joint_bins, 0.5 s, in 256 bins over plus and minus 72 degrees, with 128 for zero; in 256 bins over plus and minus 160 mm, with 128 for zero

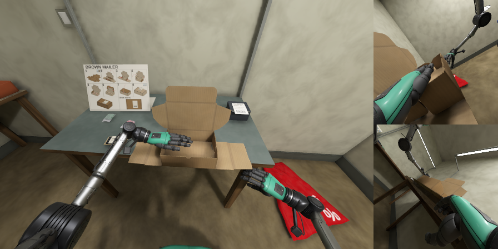R joints -2 22 14 74 120 -80 -124, 415 -255 728, 54 63 -55, 11 60 79, 60, tips 15 9 124, 21 84 125, 4 85 125, -13 85 122, -28 87 109. L joints 33 19 -15 76 88 -86 -74, 496 88 808, -7 -46 -88, -7 89 -46, 27, tips 50 -106 74, 26 -144 97, 4 -153 101, -18 -145 97, -39 -119 90. Torso joints 239. Base. Camera 144 3 1299, 75 4 -66, 4 -100 -1

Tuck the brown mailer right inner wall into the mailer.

127 129 128 131 128 128 131 160 128 128 128 128 128 128 128 128 128 128 128 128 128 128 128 128 128 128 128 128 128 128 75 129 128 129 128 128 128 128 128 128 128 128 128 128 128 128 128 128 128 128
